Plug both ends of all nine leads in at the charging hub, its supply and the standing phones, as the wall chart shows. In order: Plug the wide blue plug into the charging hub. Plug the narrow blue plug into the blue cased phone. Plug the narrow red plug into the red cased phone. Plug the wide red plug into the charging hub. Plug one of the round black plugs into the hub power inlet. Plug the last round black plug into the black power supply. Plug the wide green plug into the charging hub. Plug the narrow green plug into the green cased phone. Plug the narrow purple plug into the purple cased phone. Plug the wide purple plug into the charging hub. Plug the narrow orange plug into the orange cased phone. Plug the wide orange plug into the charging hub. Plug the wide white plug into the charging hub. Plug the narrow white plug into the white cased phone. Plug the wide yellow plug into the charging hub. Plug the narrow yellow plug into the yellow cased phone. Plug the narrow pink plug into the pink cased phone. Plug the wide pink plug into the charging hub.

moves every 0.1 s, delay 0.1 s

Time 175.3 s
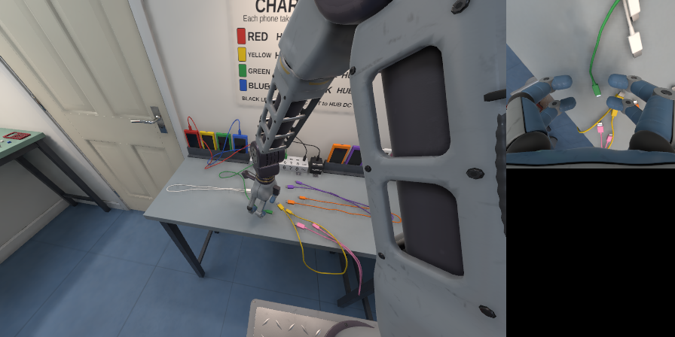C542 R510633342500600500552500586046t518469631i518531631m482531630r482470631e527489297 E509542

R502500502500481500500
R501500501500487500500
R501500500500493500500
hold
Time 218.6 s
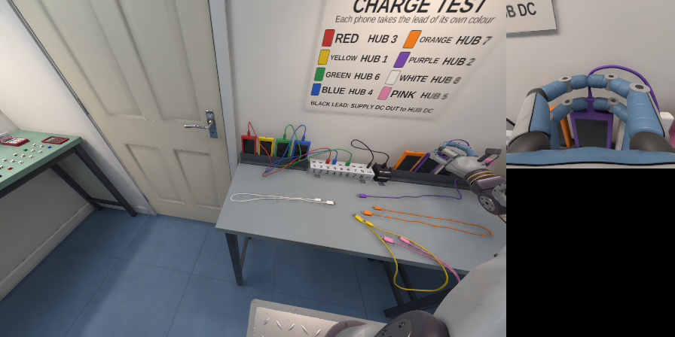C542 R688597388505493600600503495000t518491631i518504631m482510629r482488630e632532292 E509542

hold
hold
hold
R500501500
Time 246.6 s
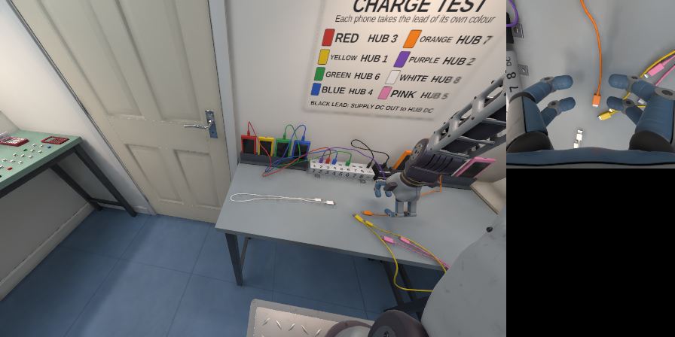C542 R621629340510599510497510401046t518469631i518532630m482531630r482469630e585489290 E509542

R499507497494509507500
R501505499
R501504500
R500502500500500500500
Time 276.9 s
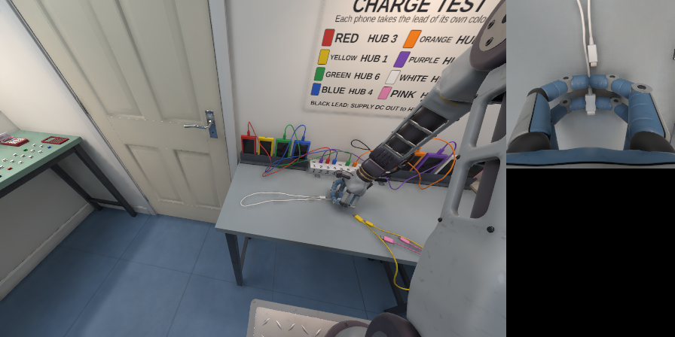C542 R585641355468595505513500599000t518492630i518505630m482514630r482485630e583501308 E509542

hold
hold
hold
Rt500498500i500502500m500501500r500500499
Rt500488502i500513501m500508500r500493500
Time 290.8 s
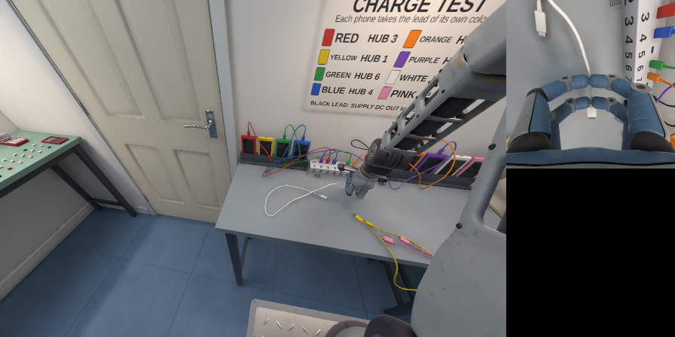C542 R600625363517589543541454579000t518491631i518505631m482508631r482492631e572487293 E509542

R518478524527518507500
R519481526527518509500
R520483527527517511500
R521486526528515513500
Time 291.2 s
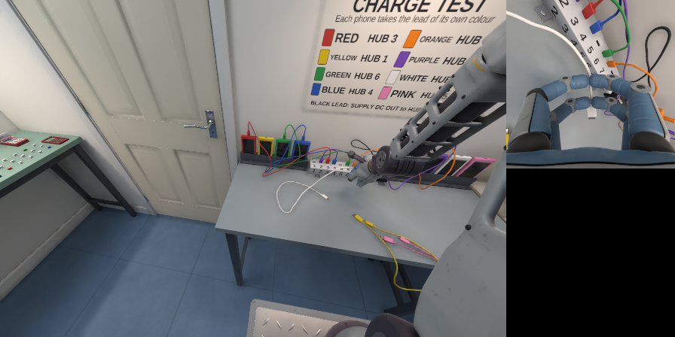C542 R606617372522573565561438549000t518491631i518505631m482508631r482492631e574487293 E509542

R520487525528513514500
R520492524527511516500
R519495523527510518500
R518499521527508519500
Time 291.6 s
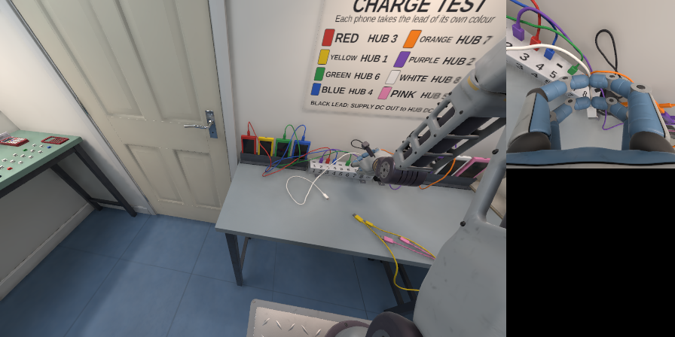C542 R615611383524549584580441512000t518491631i518505631m482508631r482492631e582493299 E509542

R516501519527506520500
R515504517526504521500
R513507515526502522500
R511509511524500520500
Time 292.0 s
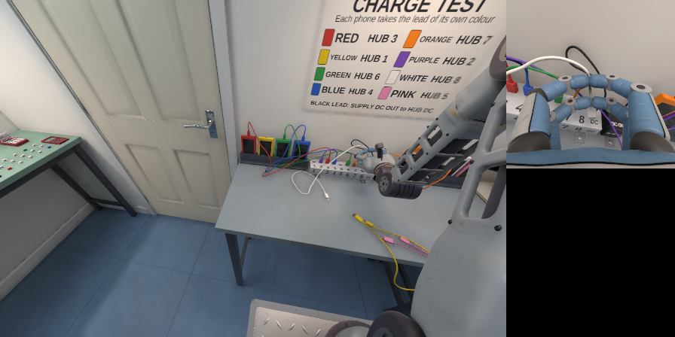C542 R621610392522523595593466486000t518491631i518505631m482508631r482492631e592506308 E509542

R508510508521498518500
R506508506517498514500
R504506504512498510500
R502504502507499506500
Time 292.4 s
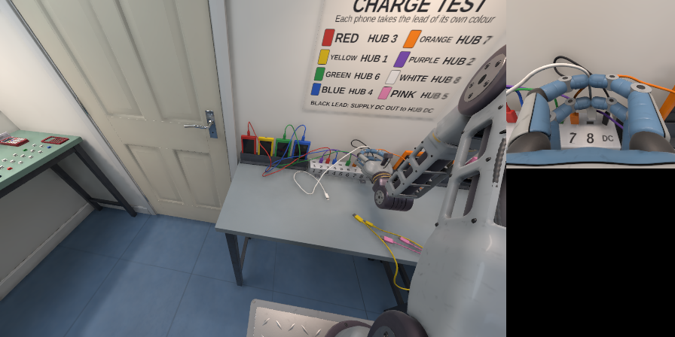C542 R625613396518498598598498482000t518491631i518505631m482508631r482492631e601523317 E509542

R501505501
R500504501
R499503500
R499502500
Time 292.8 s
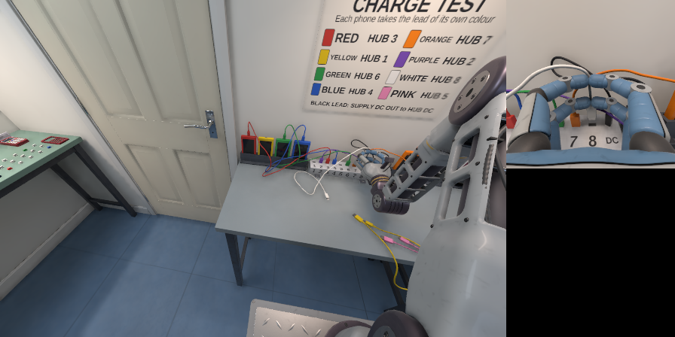C542 R625614396518494598598503483000t518491631i518505631m482508631r482492631e602526317 E509542

R500502500
hold
R500501500
hold
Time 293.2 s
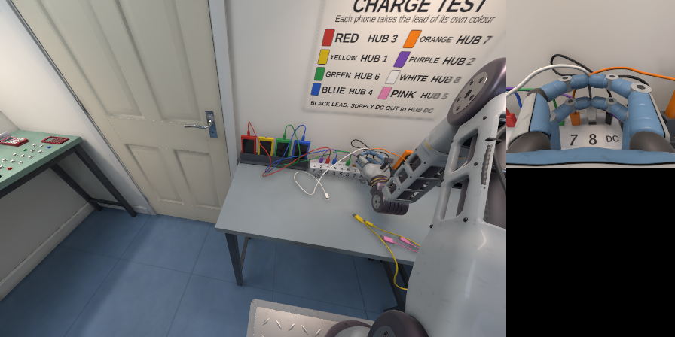C542 R625615396518494598598503483000t518491631i518505631m482508631r482492631e602526318 E509542

R500501501
hold
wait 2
R500500500499499500500
R501501501497499500500
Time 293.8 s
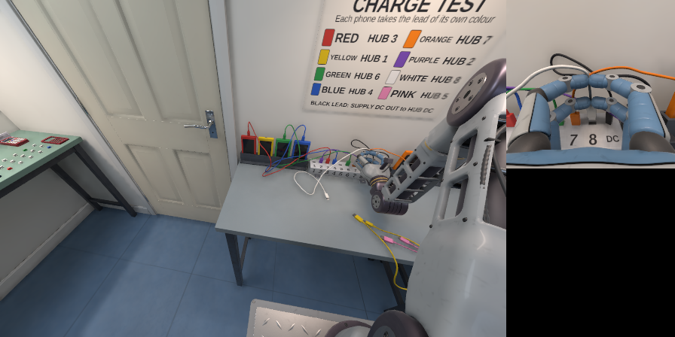C542 R625615396518494598598503483000t518491631i518505631m482508631r482492631e602527318 E509542

R501503501496499501500
R500505501497499501500
R500506500
R500506501
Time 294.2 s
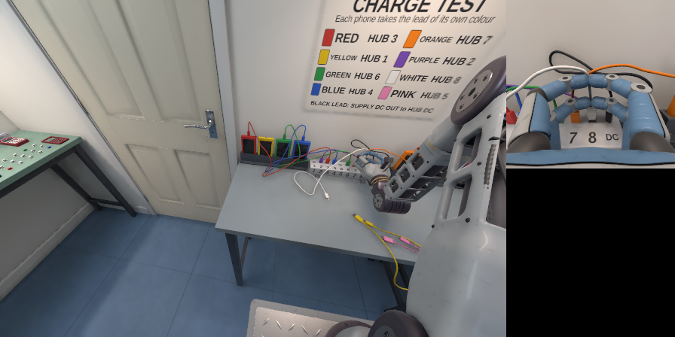C542 R625616397516499599599503484000t518491631i518505631m482508631r482492631e602525317 E509542

R500506500
R500507500
R500508500
R500509500t500505497i500493496r500506496
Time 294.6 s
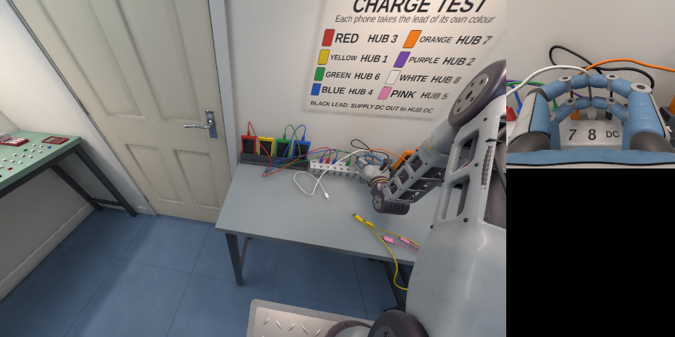C542 R625618397516499599599503484000t518491631i518505631m482508631r482492631e603527318 E509542

R500510500i500492495m500493496r500507496
R500512500t500506497i500491495r500508496
R499514500t500506496i500490494m500492495r500509495
R500513501t500507496m500491495
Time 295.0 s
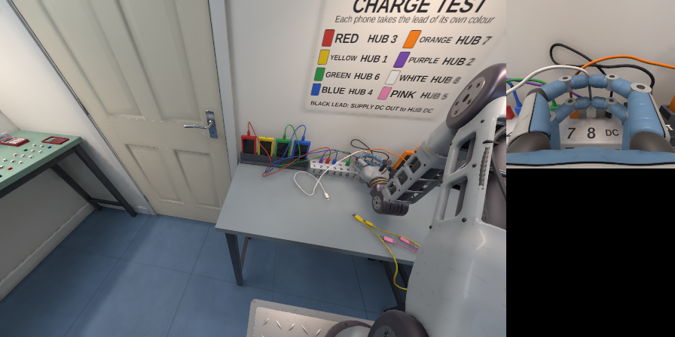C542 R625619397516499599599502484000t518491631i518505631m482508631r482492631e604529318 E509542

R500501501500500500500t500508495i500489493m500490494r500510494
Ri500488492r500511493
Ri500487492m500489493r500512493
Rt500509494i500486491m500488492r500513492
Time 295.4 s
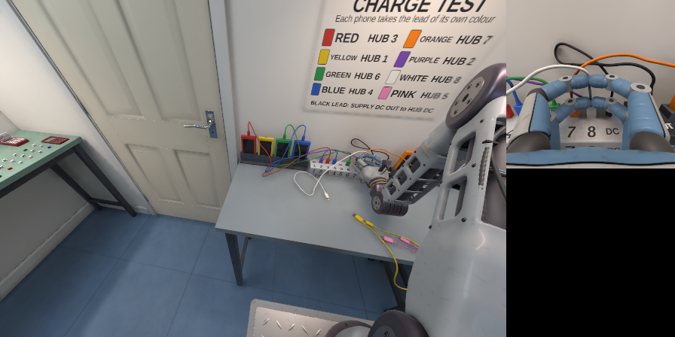C542 R625619397516499599599502484000t518491631i518505631m482508631r482492631e603528318 E509542

Rt500510494m500487492
Rt500510493i500485490m500486491r500514491
Rt500511493i500484489r500515490
R500501500499500501500t500507494i500489491m500490492r500511492
Rt500495498i500504497m500504497r500497497
R500500499t500482500i500521500m500519500r500482500
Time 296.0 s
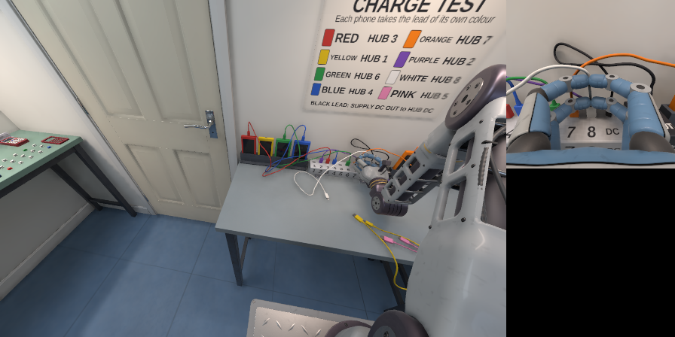C542 R625619397516499599599502484000t518492631i518505631m482508631r482492631e603528318 E509542

R500500498t500478502i500526501m500523501r500477501
R500499494t500481502i500523502m500525502r500478502
R498498490i500512500m500517501r500488501
R496496485498500500500m500511500r500495500
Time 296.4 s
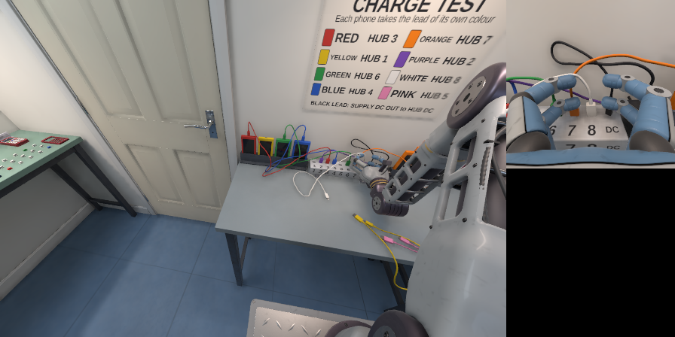C542 R625619395516499599599503484043t518470632i518529631m482530630r482471631e604527317 E509542

R493493482495501501500t500499500m500501500r500499500
R488490484488501500500t500501500m500496500
R483490491480502498500t500502499
R478489495474501497500
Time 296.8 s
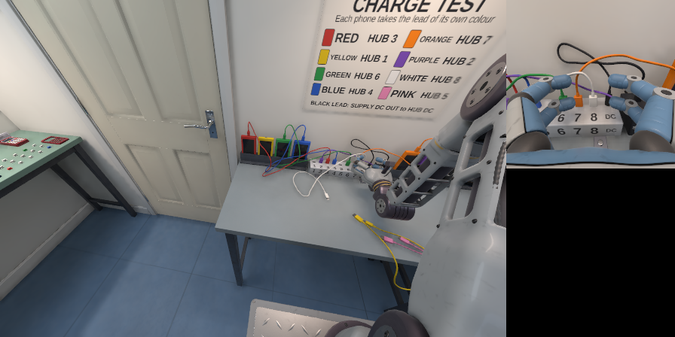C542 R622617389517507598598502483047t518468632i518531631m482534631r482469631e601520314 E509542

R473492495473500497500
R470494493473499497500
R467497493474499497500
R465499490474498498500
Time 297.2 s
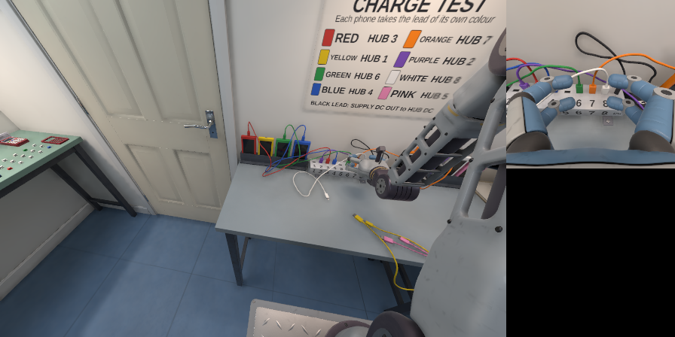C542 R612615386519540590598491484046t518469631i518531631m482531631r482469631e586500305 E509542

R463503488474497499500
R463506485473496501500
R463509483473496501500
R465512480472497502500
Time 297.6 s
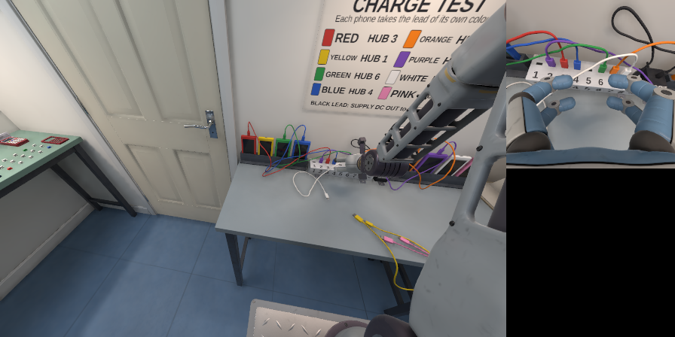C542 R598617381516569571598485492046t518469631i518531631m482531631r482469631e572490298 E509542

R466516479471497503500
R471518480471497505500
R475520482471498506500
R480520485472499506500
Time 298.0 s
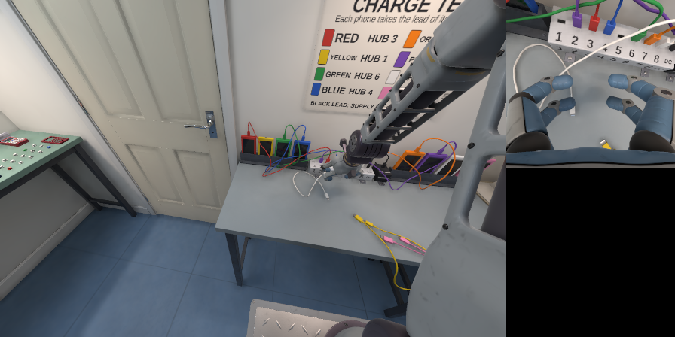C542 R585623372511591540599487502046t518469631i518531631m482531631r482469631e565487297 E509542

R487519490475500506500
R494516494480500506500
R498512498486501505500
R500507499492501503500
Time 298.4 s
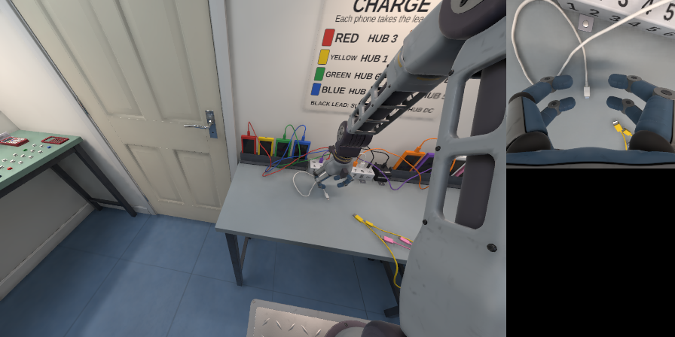C542 R578631366503600508600497506046t518469631i518531631m482531631r482469631e564494306 E509542

R500505500
R500503500499500500500
hold
R500502500
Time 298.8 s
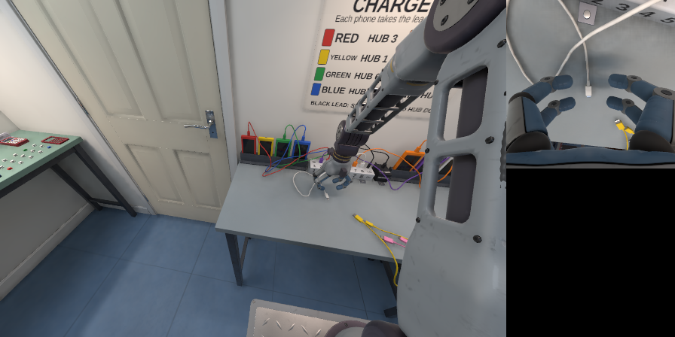C542 R578633366500600500600500505046t518469631i518531631m482531631r482469631e565497309 E509542

hold
hold
hold
R499505500i500498500m500498500r500502500
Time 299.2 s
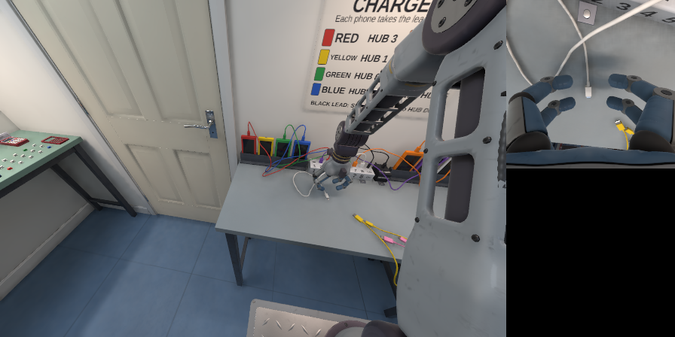C542 R578634366500600500600500505046t518469631i518531631m482531631r482469631e565497309 E509542

R498510500t500503500i500495500m500495500r500505500
R498514500m500495500r500505500
R498514500t500505500i500495500m500495500r500505500
R499514500500501500500t500505500i500495500m500495500r500505500
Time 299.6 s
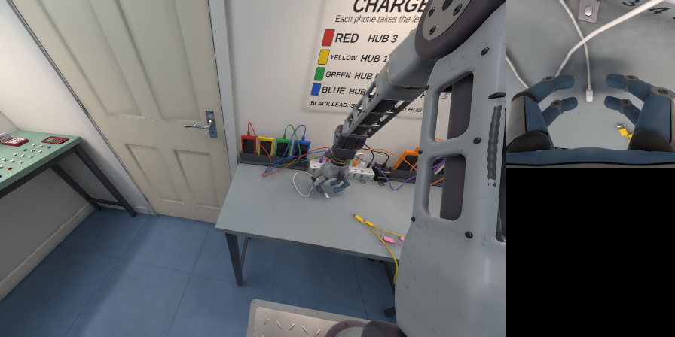C542 R577638366500600500600500505039t518472631i518527631m482527631r482473631e565499311 E509542

R499514499i500495500m500495500r500505500
R500511500i500495500m500495500r500505500
R500509500t500502500i500495500m500495500r500505500
R500506500t500503500i500495500m500495500r500505500
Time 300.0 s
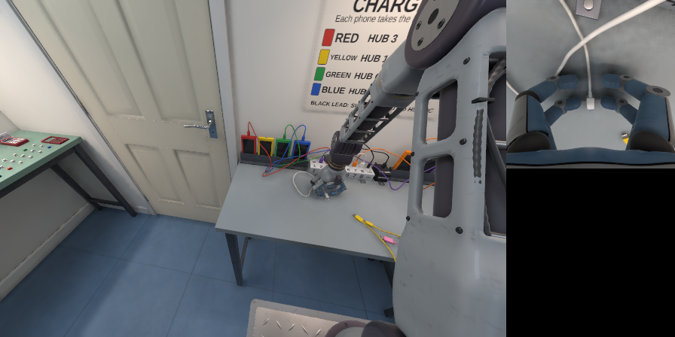C542 R577643366500600500600500504028t518477631i518521631m482521631r482479631e566502315 E509542

R500504500t500503500i500495500m500495500r500505500
Rt500504500i500495500m500495500r500505500
Rt500504500i500495500m500495500r500505500
Rt500504500i500495500m500496500r500504500
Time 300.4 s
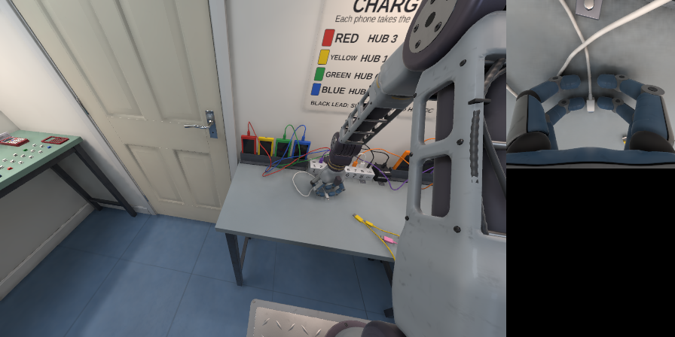C542 R577643366500600500600500504019t518481630i518515630m482515630r482485630e566502315 E509542

Rt500504501i500496501m500496501r500504501
Rt500504501i500496501m500496501r500504501
Rt500504501i500496501m500499501r500499501
Rt500504500i500495500m500501500
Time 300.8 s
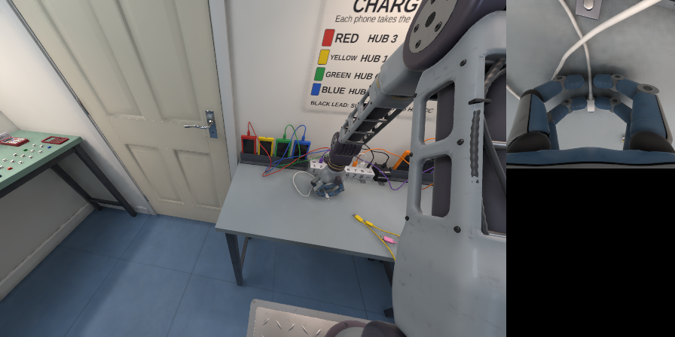C542 R577643366500600500600500504010t518485631i518511631m482513631r482487631e566502315 E509542

Rt500504500i500495500
Rt500504500i500495500
Rt500504500i500495500
Rt500504501i500496501
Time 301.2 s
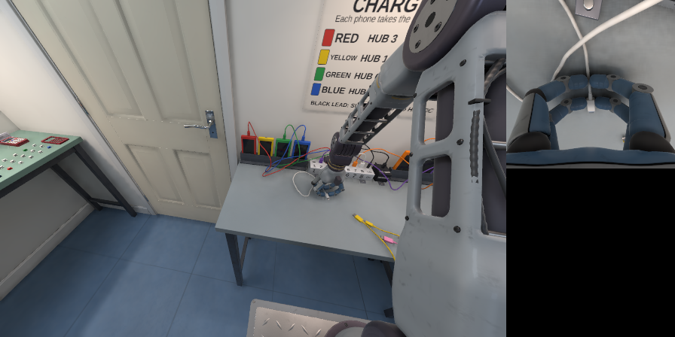C542 R577643366500600500600500504001t518490630i518506630m482513630r482487630e566502315 E509542

Ri500495501
Rt500504500i500499500
Rt500504497i500493496m500493497r500507497
Rt500509493i500485489m500485492r500516491
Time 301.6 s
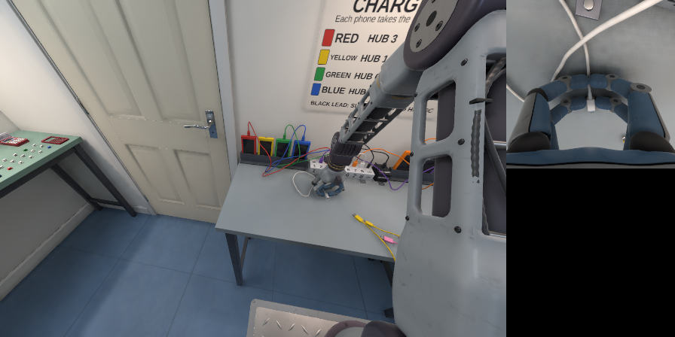C542 R577643366500600501600500504000t518491631i518506631m482514630r482486631e566502315 E509542

Rt500514489i500478483m500478486r500522485
Rt500514490m500480487r500521486
hold
hold
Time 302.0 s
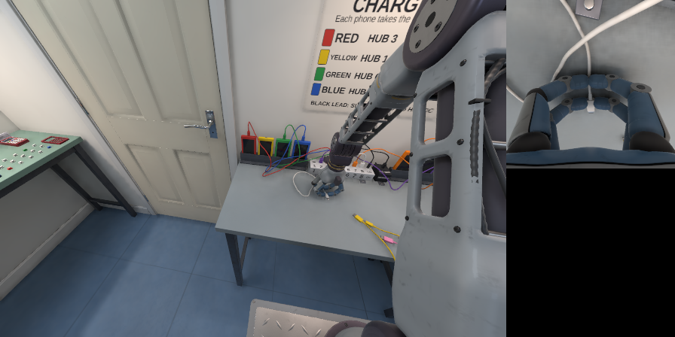C542 R577643366500600500600500504000t519491630i518505630m482511629r482488630e566502315 E509542

hold
hold
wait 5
R505491500502501500500
R512479501506502498500
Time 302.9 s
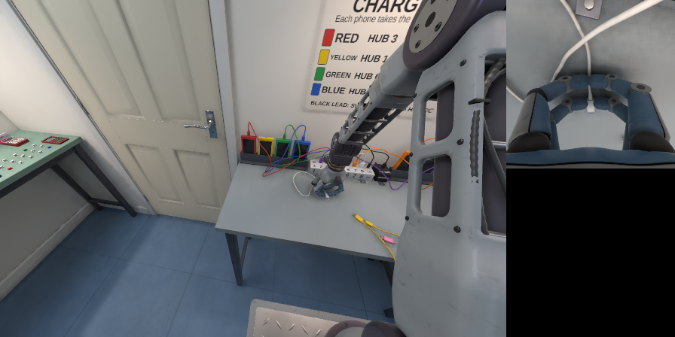C542 R577643366500600500600500504000t519491630i518505630m482511629r482488630e566502315 E509542

R525466501514503494500i500478484m500480487
R535462502521505490500t500514490
R545460502525506491500
R547464503524507493500
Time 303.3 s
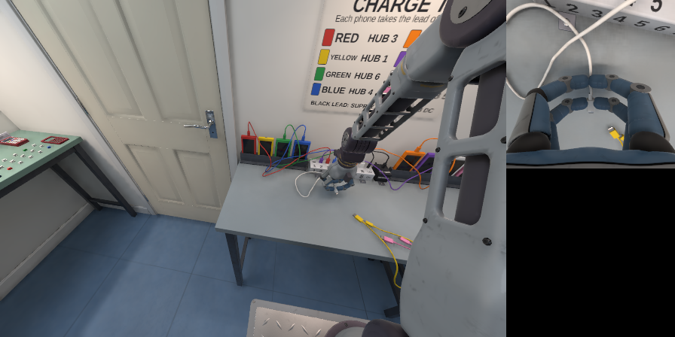C542 R586632367508598518600492499000t519491630i518505630m482511629r482488630e567493304 E509542

R544472502519507495500
R535480503514506496500
R531483503512504497500
R534482502513504498500
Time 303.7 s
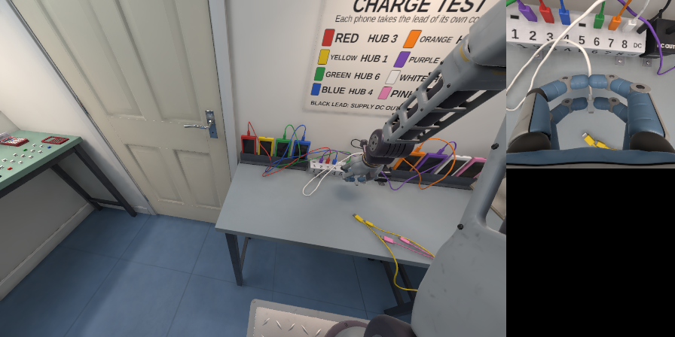C542 R603620369518589542598487487000t519491630i518505630m482511629r482488630e572487293 E509542

R544478502515506498500
R553476503518507499500
R558474505519507498500
R560476505519506498500
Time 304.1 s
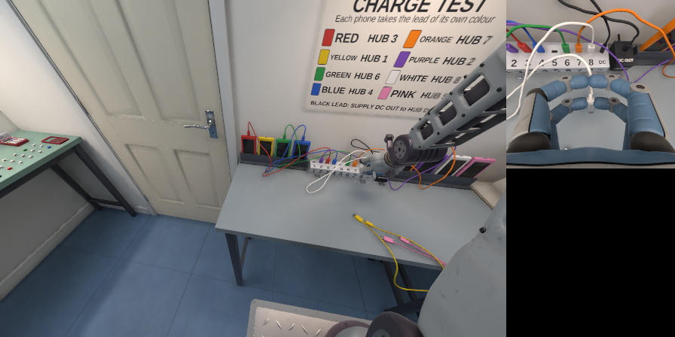C542 R620611371524578558597488477000t519491630i518505630m482511629r482488630e578485288 E509542

R560477505519505498500
R560479504519504499500
R560481504519503499500
R561481505519502499500
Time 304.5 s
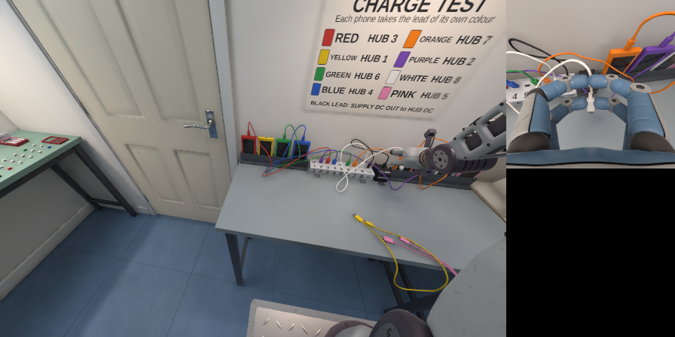C542 R644602373529560574594494468000t519491630i518505630m482511629r482488630e589488285 E509542

R561483505519500499500
R561484505520498499500
R562487506521495499500
R562489507522493499500
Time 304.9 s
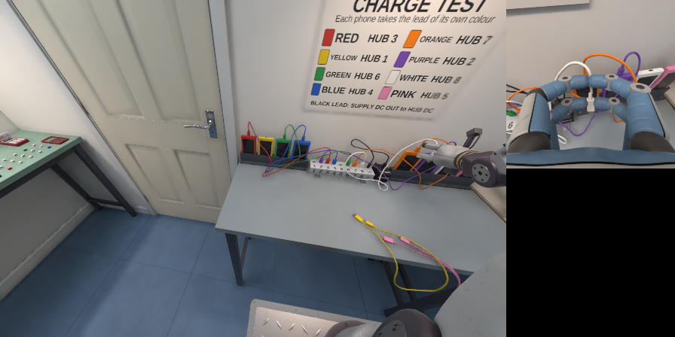C542 R668594376530538587594502467000t519491630i518505630m482511630r482488630e604496284 E509542

R562491507522490498500
R560494507521489496500
R554498509515493494500
R545501511509497493500
